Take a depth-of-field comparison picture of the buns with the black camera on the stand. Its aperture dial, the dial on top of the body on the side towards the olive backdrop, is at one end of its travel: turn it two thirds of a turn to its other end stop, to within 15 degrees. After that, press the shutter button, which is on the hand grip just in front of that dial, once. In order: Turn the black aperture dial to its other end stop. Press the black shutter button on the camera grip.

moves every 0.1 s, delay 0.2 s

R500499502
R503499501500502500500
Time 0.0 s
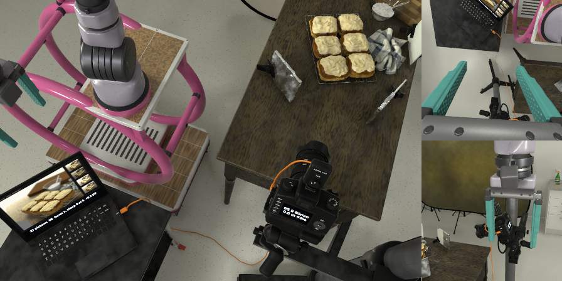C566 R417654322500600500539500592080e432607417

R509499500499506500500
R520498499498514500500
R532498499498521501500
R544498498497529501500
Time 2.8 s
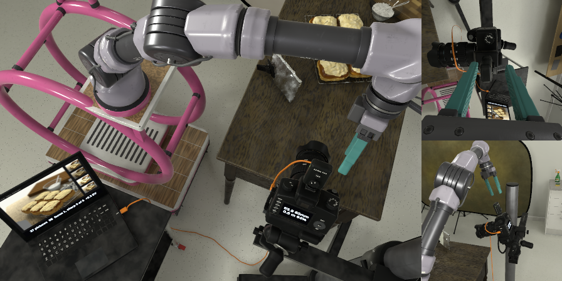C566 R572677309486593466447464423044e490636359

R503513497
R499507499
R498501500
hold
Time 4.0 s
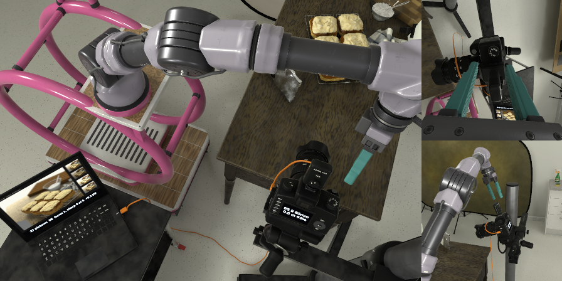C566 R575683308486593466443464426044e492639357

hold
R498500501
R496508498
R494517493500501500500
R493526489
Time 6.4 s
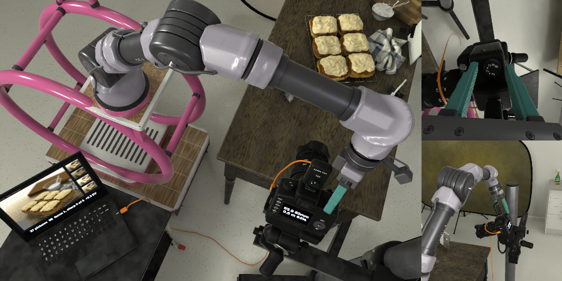C566 R570707298486593466441464427044e490637358

R498498500500500500460
R498498500500500500460
R499498501499500500460
R500498502499500500465
hold
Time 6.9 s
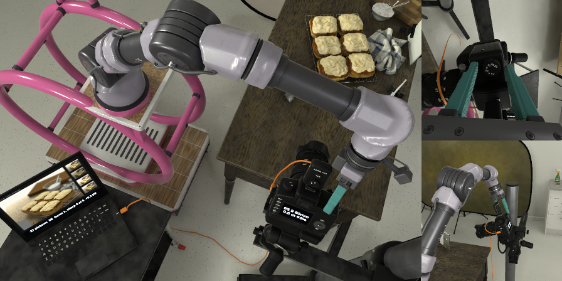C566 R570707298486593466441465427028e490637358

hold
R499498501500499501500
R499498501501491503500
R499498501503480507500
R499498501505466512500
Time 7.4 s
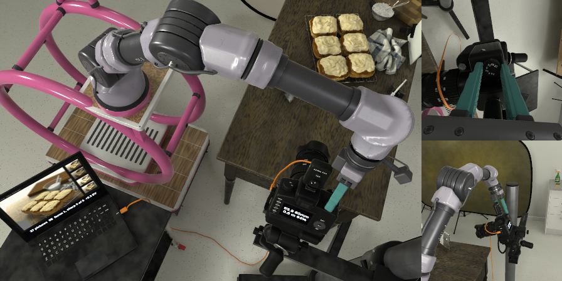C566 R570707298486593466445464425028e490637358

R500498501507455517500
R500498502508449519500
R500498502508446520500e497502493
R500498502508445519500
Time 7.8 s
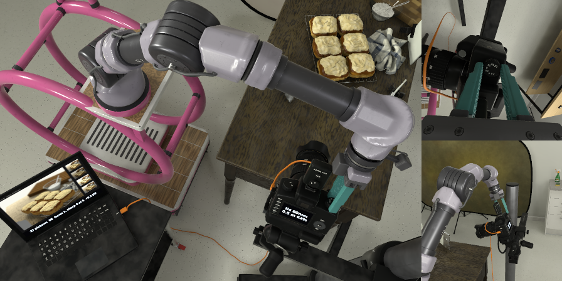C566 R570707298485593466504466406028e490637357

R500498502508445520500
R500498502508445520500
R500498502508445520500
R499498502509445520500e496502493
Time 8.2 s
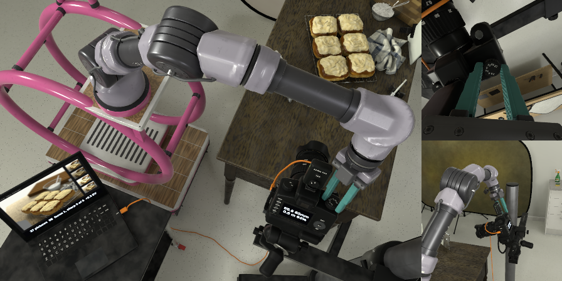C566 R570707298485593465575488435028e489638355

R499498502509445520500e496502492
R499498502509445520500e496502494
R499498503509446519500e497501496
R499498503509445520500e497501496
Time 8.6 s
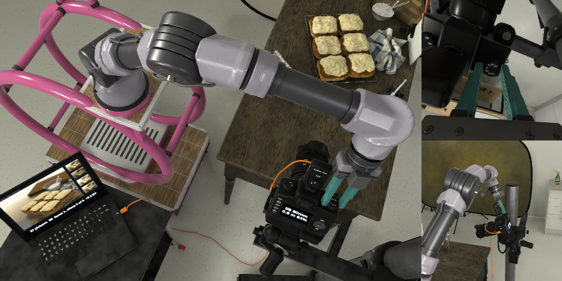C566 R570707298485593465598518506028e488639352

R499498503509445520500e497501496
R499498502509445520500e497501496
R498498502509446520500e497501496
R498498502509448519500e497501496
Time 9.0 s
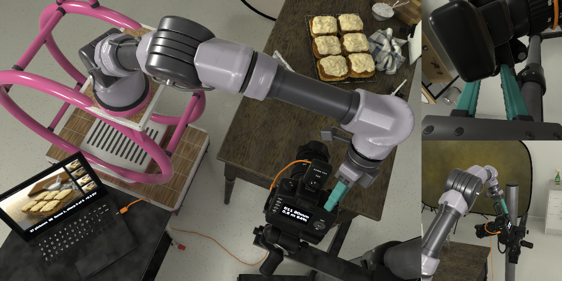C566 R570707298485593465557537574028e488640351

R498498502508450518500e498501496
R498498502507456516500
R498498502506463514500
R498498502504474510500
